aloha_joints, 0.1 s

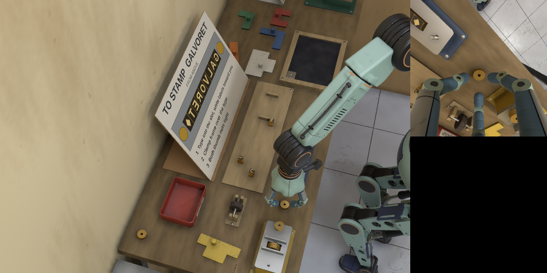R joints -54 31 98 -11 47 -53, 283 415 51, -1 -2 -100, -42 91 -1, 38, tips 0 -27 147, 23 13 146, -24 14 147. Torso joints 220. Base. Camera 90 1174 1422, 29 -50 -81, -88 -48 -2
[-0.940, 0.541, 1.706, -0.200, 0.820, -0.926, 0.27, 0.000, -0.027, 0.147, 0.023, 0.013, 0.146, -0.024, 0.014, 0.147, 0.220, 0.000, 0.000, 0.000]

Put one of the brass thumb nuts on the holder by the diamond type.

[-0.936, 0.550, 1.719, -0.200, 0.791, -0.963, 0.27, 0.000, -0.027, 0.147, 0.024, 0.013, 0.147, -0.024, 0.013, 0.147, 0.220, 0.000, 0.000, 0.000]
